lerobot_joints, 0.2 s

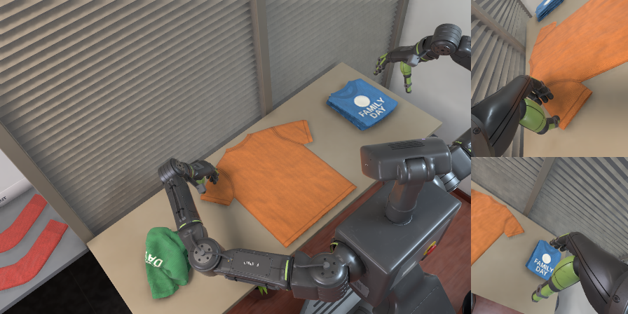R joints 29 112 15 114 115 -85 31, 323 -361 319, 1 8 -100, 100 -1 1, 96, tips 15 -12 123, 21 106 124, 4 106 125, -13 107 122, -28 104 102. L joints 82 39 -73 60 111 -78 -61, 584 218 50, 1 0 -100, -18 98 0, 36, tips 15 -21 124, 21 -73 125, 4 -73 125, -12 -74 122, -28 -75 109. Torso joints 382. Base. Camera -206 561 1290, 52 -31 -79, -63 -77 -12
{"right_j1.pos": 29.1, "right_j2.pos": 111.8, "right_j3.pos": 15.4, "right_j4.pos": 114.4, "right_j5.pos": 114.9, "right_j6.pos": -85.0, "right_j7.pos": 31.1, "right_grip.pos": 100, "right_thumb_x.pos": 14.9, "right_thumb_y.pos": -12.0, "right_thumb_z.pos": 123.1, "right_index_x.pos": 21.1, "right_index_y.pos": 105.6, "right_index_z.pos": 124.2, "right_middle_x.pos": 3.9, "right_middle_y.pos": 106.3, "right_middle_z.pos": 125.3, "right_ring_x.pos": -12.5, "right_ring_y.pos": 106.7, "right_ring_z.pos": 121.6, "right_little_x.pos": -28.2, "right_little_y.pos": 104.4, "right_little_z.pos": 102.2, "left_j1.pos": 82.4, "left_j2.pos": 39.0, "left_j3.pos": -73.1, "left_j4.pos": 60.4, "left_j5.pos": 110.6, "left_j6.pos": -78.4, "left_j7.pos": -61.1, "left_grip.pos": 38, "left_thumb_x.pos": 14.7, "left_thumb_y.pos": -21.5, "left_thumb_z.pos": 124.0, "left_index_x.pos": 20.7, "left_index_y.pos": -72.7, "left_index_z.pos": 125.1, "left_middle_x.pos": 4.3, "left_middle_y.pos": -72.8, "left_middle_z.pos": 125.0, "left_ring_x.pos": -12.1, "left_ring_y.pos": -73.5, "left_ring_z.pos": 121.5, "left_little_x.pos": -27.5, "left_little_y.pos": -75.2, "left_little_z.pos": 109.3, "t1.pos": 382.1, "forward.pos": 0.0, "left.pos": 0.0, "turn_left.pos": 0.0}

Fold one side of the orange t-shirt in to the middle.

{"right_j1.pos": 32.8, "right_j2.pos": 106.2, "right_j3.pos": 9.9, "right_j4.pos": 115.3, "right_j5.pos": 112.7, "right_j6.pos": -84.0, "right_j7.pos": 31.4, "right_grip.pos": 100, "right_thumb_x.pos": 14.9, "right_thumb_y.pos": -12.0, "right_thumb_z.pos": 123.1, "right_index_x.pos": 21.1, "right_index_y.pos": 105.6, "right_index_z.pos": 124.3, "right_middle_x.pos": 3.9, "right_middle_y.pos": 106.3, "right_middle_z.pos": 125.3, "right_ring_x.pos": -12.6, "right_ring_y.pos": 106.7, "right_ring_z.pos": 121.6, "right_little_x.pos": -28.2, "right_little_y.pos": 104.3, "right_little_z.pos": 102.2, "left_j1.pos": 82.4, "left_j2.pos": 38.9, "left_j3.pos": -73.1, "left_j4.pos": 60.3, "left_j5.pos": 110.5, "left_j6.pos": -78.4, "left_j7.pos": -61.1, "left_grip.pos": 38, "left_thumb_x.pos": 14.5, "left_thumb_y.pos": -21.2, "left_thumb_z.pos": 124.0, "left_index_x.pos": 20.7, "left_index_y.pos": -72.9, "left_index_z.pos": 125.1, "left_middle_x.pos": 4.3, "left_middle_y.pos": -73.0, "left_middle_z.pos": 125.0, "left_ring_x.pos": -12.2, "left_ring_y.pos": -73.4, "left_ring_z.pos": 121.6, "left_little_x.pos": -27.4, "left_little_y.pos": -75.5, "left_little_z.pos": 109.3, "t1.pos": 382.5, "forward.pos": 0.0, "left.pos": 0.0, "turn_left.pos": 0.0}
